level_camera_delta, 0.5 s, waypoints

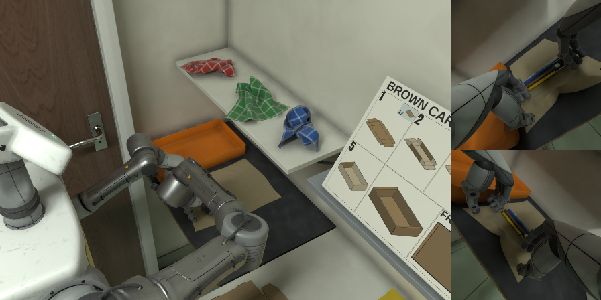R -92 1072 971, 2 100 2, 64 -2 77, 34, tips 14 25 134, 25 76 135, 7 76 135, -11 77 131. L -167 1073 1108, 2 100 1, -87 2 -49, 34, tips 14 -26 134, 25 -76 135, 7 -76 135, -11 -77 131. Base. Camera 1108, 0 64 77, 100 1 0

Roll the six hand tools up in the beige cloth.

R502519503500500500499t500500500i500499500m500500500r500500500 L503519504500500500499t500500500i500500500m500500500r500500500 B500500500
